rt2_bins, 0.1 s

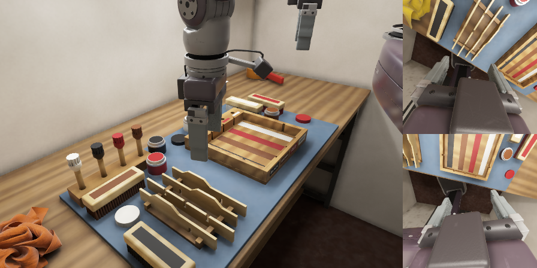R 255 -325 1146, 0 0 -100, 0 -100 0, 94. L 413 -15 1026, 0 0 -100, 0 -100 0, 94. Base. Camera 306 387 1276, 24 -83 -50, -96 -27 -2

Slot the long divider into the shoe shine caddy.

0 127 129 128 128 128 128 0 127 129 128 128 128 128 0 129 127 127
